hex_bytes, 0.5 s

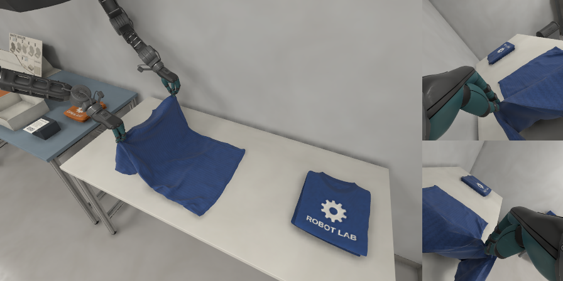R -384 674 735, 16 98 -7, 88 -17 -45, 0, tips 17 40 125, 22 52 126, 8 51 126, -12 47 121. L -202 667 1066, 16 98 -9, -87 19 45, 0, tips 16 -45 124, 22 -54 127, 4 -47 124, -13 -47 122. Base. Camera 1745, 0 69 73, 100 0 0

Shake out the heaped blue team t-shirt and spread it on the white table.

800800800800800800FFF800800800800800800800800800800800800800800800800800800FFF80080080080080080080080080080080080081C803800
